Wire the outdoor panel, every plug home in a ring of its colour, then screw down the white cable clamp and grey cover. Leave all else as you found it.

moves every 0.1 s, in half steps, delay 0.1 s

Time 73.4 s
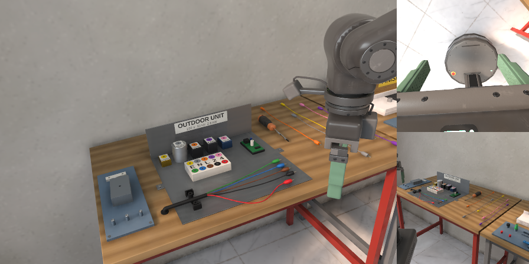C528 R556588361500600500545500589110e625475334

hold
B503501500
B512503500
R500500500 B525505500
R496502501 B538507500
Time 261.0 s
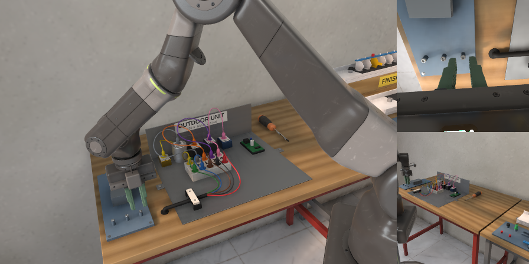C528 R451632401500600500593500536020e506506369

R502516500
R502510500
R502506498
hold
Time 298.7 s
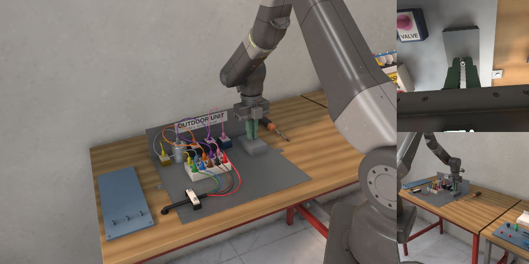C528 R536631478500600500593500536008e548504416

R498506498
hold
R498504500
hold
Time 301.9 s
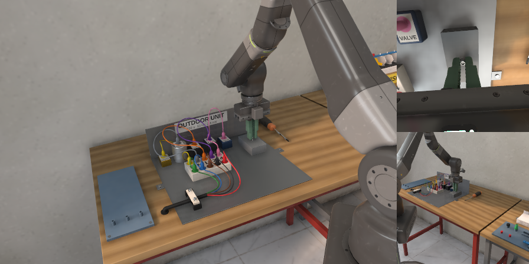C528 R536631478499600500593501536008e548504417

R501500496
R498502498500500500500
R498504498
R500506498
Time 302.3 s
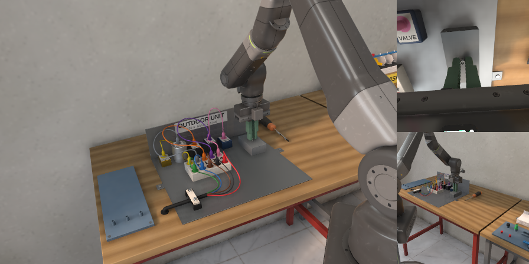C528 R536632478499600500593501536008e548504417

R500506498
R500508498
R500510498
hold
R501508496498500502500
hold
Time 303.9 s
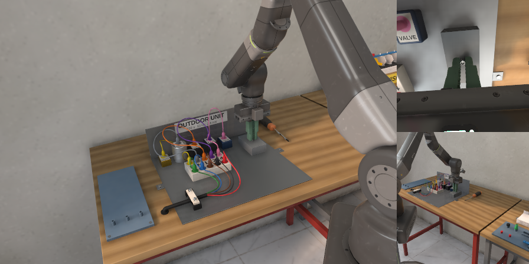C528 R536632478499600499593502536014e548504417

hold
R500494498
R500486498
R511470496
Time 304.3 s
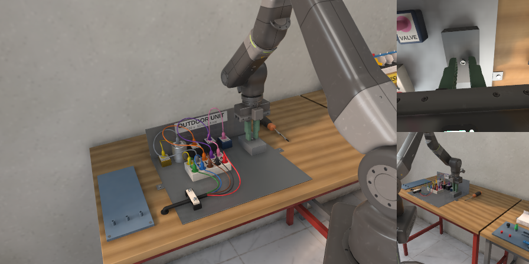C528 R536632478499600499593502536018e548504417

R526452494500500500512
R546440494
R561436502500500500523
R560446526
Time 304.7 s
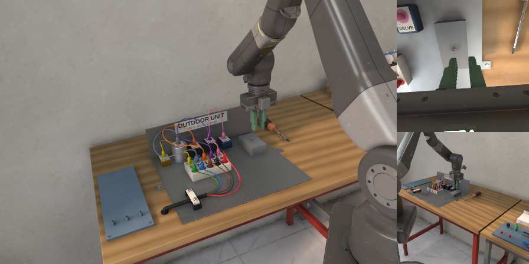C528 R543621478498600499593502536018e553499412

R547466556500500498535
R532488585
R519504607
R512512618502500498500
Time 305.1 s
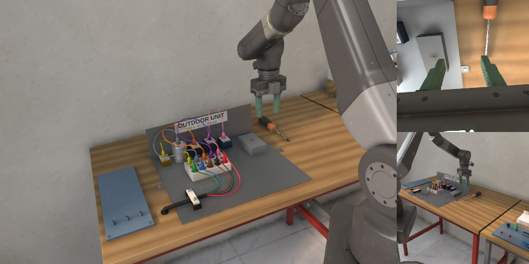C528 R552615492499600499593501536057e559500416

R512514620
R511518607
R508524590
R505534561
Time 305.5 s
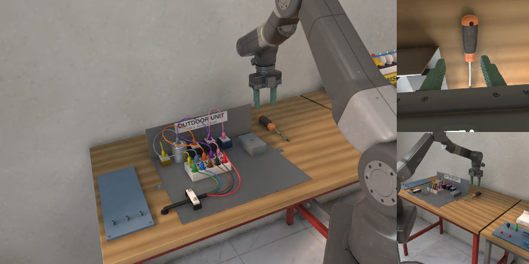C528 R554619516500600500593500536057e559516432

R503542531
R502538511
R502526502
R500516498
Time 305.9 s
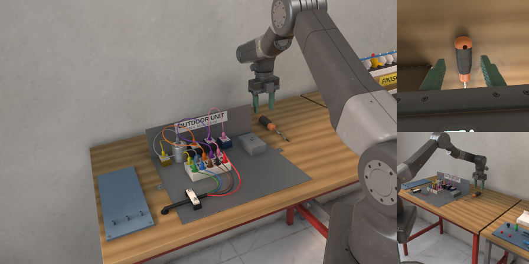C528 R555627523500600500593500536057e558527439

hold
hold
hold
R503512497500504500500
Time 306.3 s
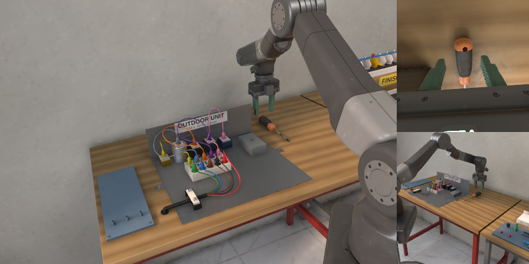C528 R555629523500600500593500536057e558528440

R504528499500510500500
R504540499
R502542498500504500500
R501536496
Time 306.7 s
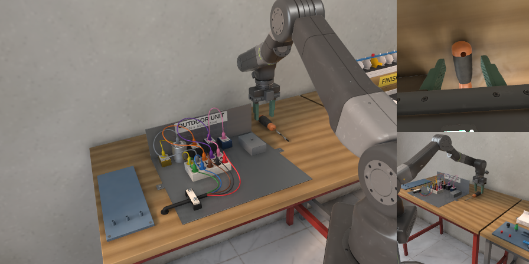C528 R555636523500600500595500531057e558531442

R501528496
R500514498
hold
hold
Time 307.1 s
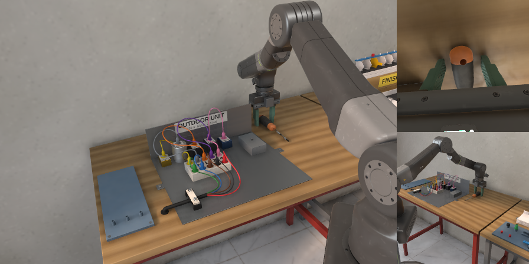C528 R555641523500600500595500531057e558534443

R500498498500500500495
hold
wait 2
R500496498500500500495
hold
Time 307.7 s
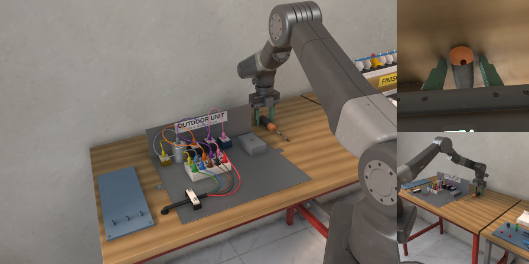C528 R555641523500600500595500531052e558534443

R500498498502500500495
hold
R501498496500500500495
hold
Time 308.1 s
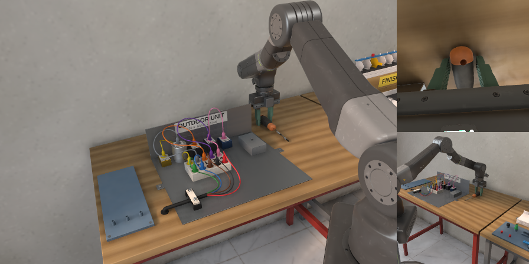C528 R555641523500600500595500531042e558534443

R500498498500500500495
hold
R502498498500500500495
hold
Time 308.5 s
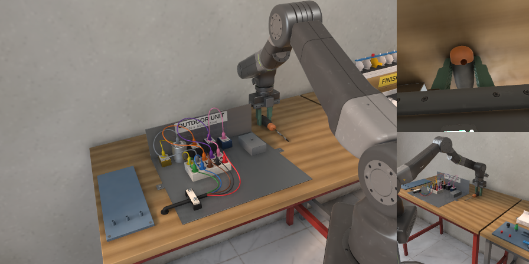C528 R555641523500600500595500531033e558534443

R500498498500500500495
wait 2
R500486498
R501474496
R501456494
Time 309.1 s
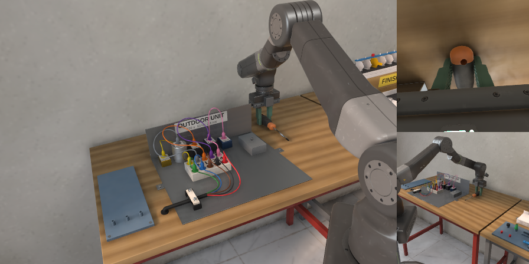C528 R555639523500600500595500531033e558534443

R504442491497498503500
R507434479489490512500
R514432464481482520500
R519432445474474533500
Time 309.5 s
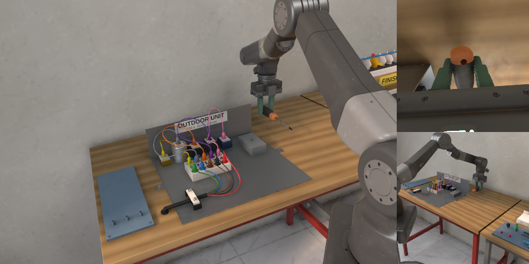C528 R556628520494600495593507535033e560528440

R524432432471470545500
R525432426475468554500
R526432424482470560500
R526432424491474566500
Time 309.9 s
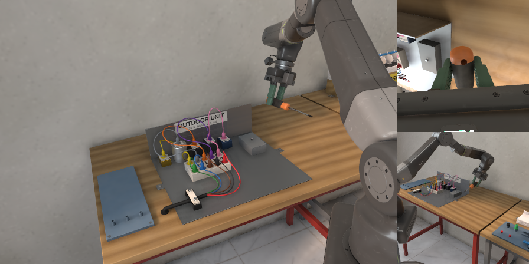C528 R561614506465590474575543550033e571521438

R527432424501478570500
R527436426512486573500
R527442428520492572500
R527454426531498571500
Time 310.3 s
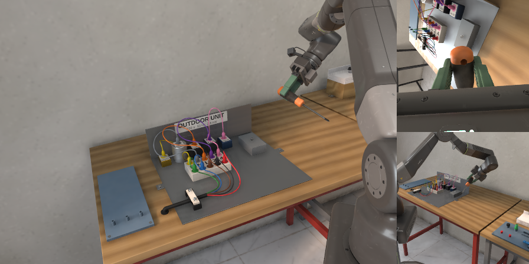C528 R566600491429564470538570561033e586513432

R529468427540506569500
R531480427547514564500
R531486427554522559500
R530490429562530553500
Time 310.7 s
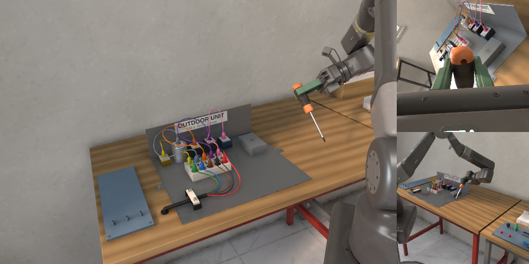C528 R573594476405529491510558581033e601507424

R532490429566538546500
R534490432566544535500
R531492437563546529500
R524500450551540520500
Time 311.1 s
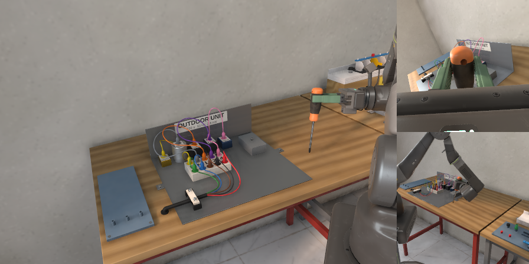C528 R580592461404495526524519595033e616506418

R516510467534530512500
R506518481520516504500
R500522492
R498524498
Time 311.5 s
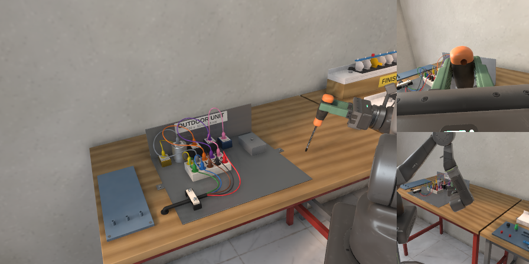C528 R583594455411480541541500591033e626512418

R498522500
R498518500
R498510498
hold
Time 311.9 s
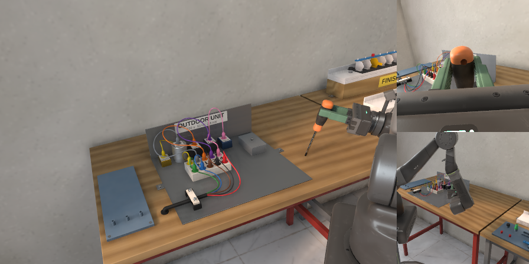C528 R583598455411479540541500591033e627516421

R496506501
R496506501
hold
R496506501497500495507
R496510501490500479500
R496512499482500461500
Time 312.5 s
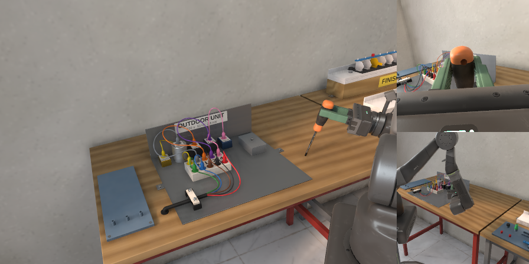C528 R583598455411479540541500591033e628517421

R496512499478500452500
R496512501479500450507
R496510501480500452500
R498504498480500452507
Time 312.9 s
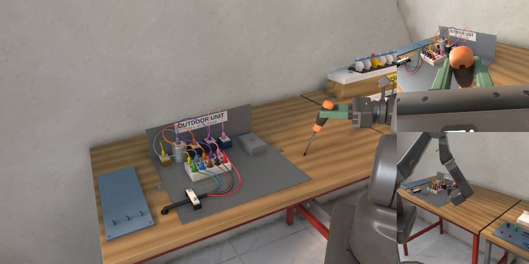C528 R583601455409512540541501591032e619502411

R501504496480500452500
R500504498480500452500
R500506498480500452500
R500506498480502454500
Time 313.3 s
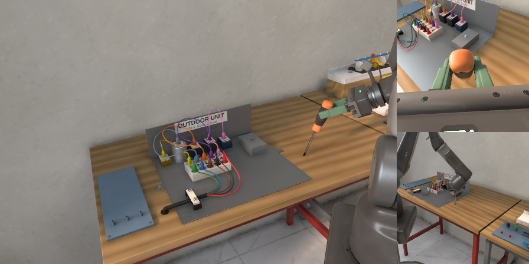C528 R583602455420548536541500591032e606489399

R503506497480502454500
R503506497478500452500
R503504497478500452500
R503504497480500452500
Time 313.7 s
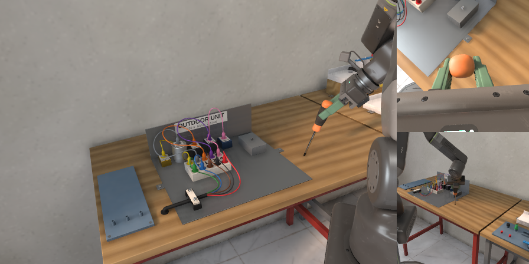C528 R584603454441577526541500591032e593482389

R503504497480500454500
R503502497481500457500
R500502498488500471500
hold
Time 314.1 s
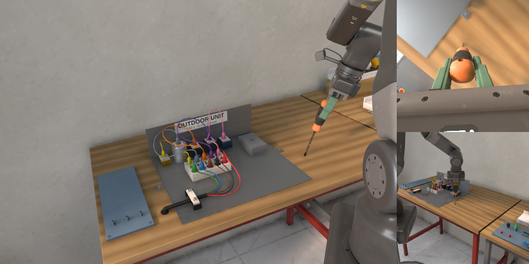C528 R585603454470594513541500591032e583480385

hold
hold
R501502496500500500490
hold
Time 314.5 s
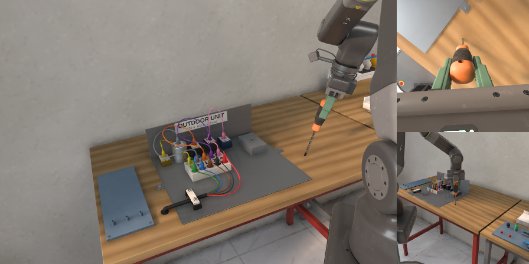C528 R585603454474596512541500591032e582480385

hold
R498502498
hold
hold
hold
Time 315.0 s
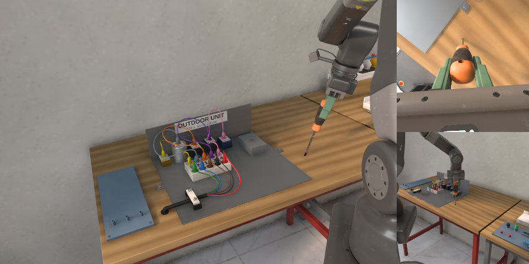C528 R585603454474596512541500591031e582480385

hold
R498494498
R498486498
R493470494500496500500
R485456493502490498500
R462440485503472497500
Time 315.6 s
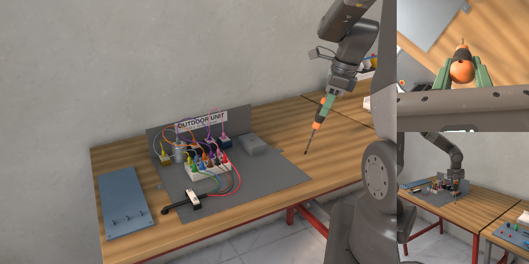C528 R585600454474596511540500592031e582479383

R435432477505452495500
R409428469508434492500
R390432461508422492500
R377448454508418492500
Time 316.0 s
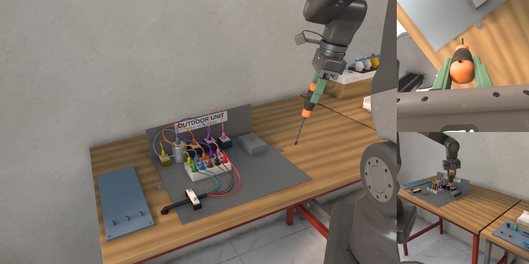C528 R572587450476597507508495600031e578476370

R372466450508418492500
R366480447508418494500
R361490444508416494500
R359494441507416495500
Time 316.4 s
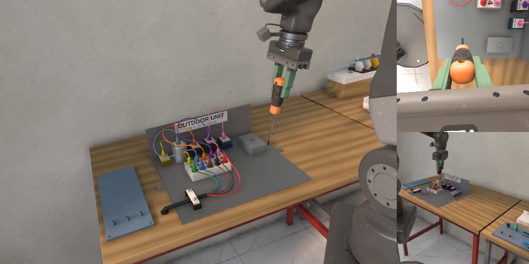C528 R545578440481598499449491586031e574474361

R362498440507418495500
R373502446507418495500
R385506455507418495500
R401514465507418495500
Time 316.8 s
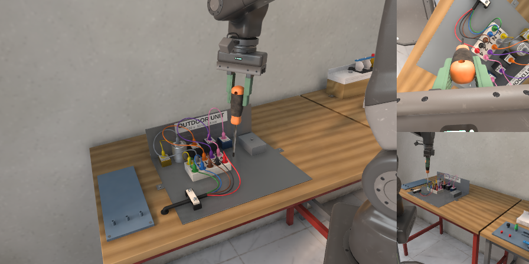C528 R517577428488599496409491540031e568475362

R416520473505418495500
R425524477505418495500
R431526480505418495500
R435524479505422497500
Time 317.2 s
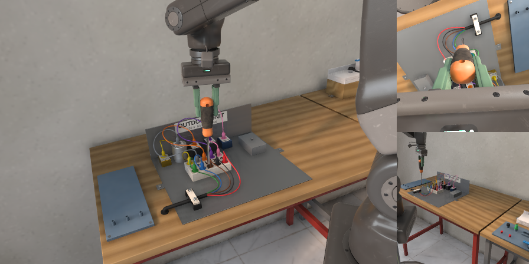C528 R497581422496600495402495479031e556478366

R441520480505428497500
R455516484505444497500
R470510487502464498500
R487504493502482500500
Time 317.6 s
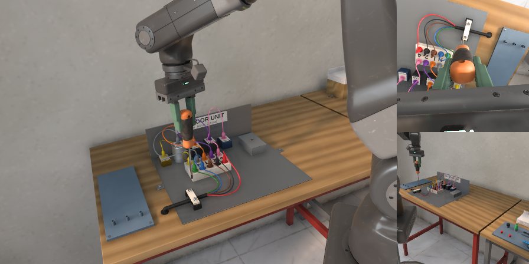C528 R485586418501600498425499433031e546481367

hold
hold
hold
hold
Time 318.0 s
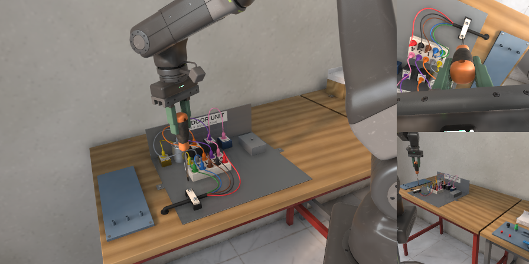C528 R483587417501600499431500428031e544481367

R502498500
R504498501
hold
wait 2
R502516498
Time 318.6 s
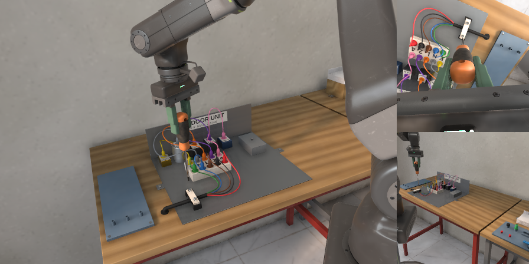C528 R483587417501600499431500428031e544481367

R504532501
R502534500
R502524498500500502500
R502516498
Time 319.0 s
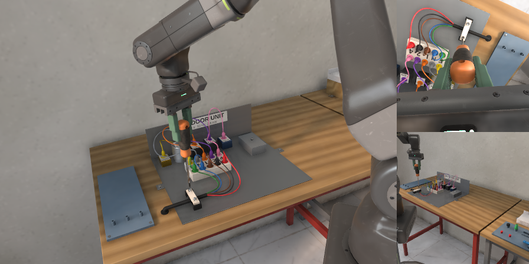C528 R483593418501600499431500428031e542482369

R502514498
hold
hold
hold
R502506498500548500500
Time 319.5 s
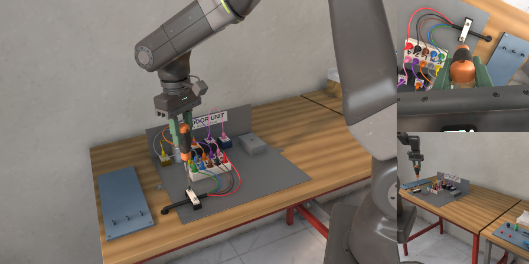C528 R483594417500600499431499428031e541483369

R502506498500598500500
R502506500500618500500
R500506500500620500500
R500506500500620500500
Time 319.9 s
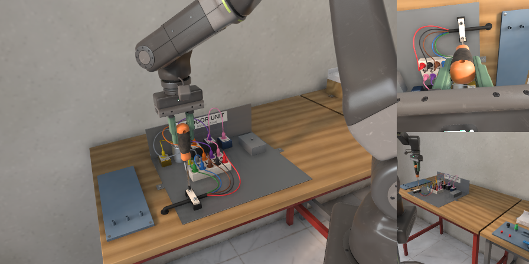C528 R483595417499600499403499476031e541483369

R502504498500620500500
R502504498500620500500
R502504500500620500500
R500504500500620500500
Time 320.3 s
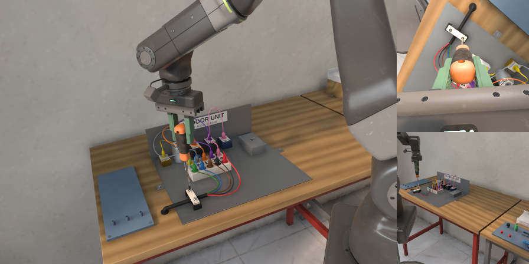C528 R483595417498600499420499559031e542482369

R500504500500620500500
R502504500500620500500
R502504500500620500500
R502504500500620500500
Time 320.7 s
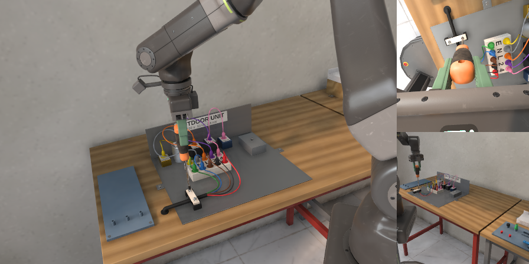C528 R483595417499600500495500600031e542482369

R502504498500620498500
R502504498500620498500
R502504498500620500500
R502504498500620500500
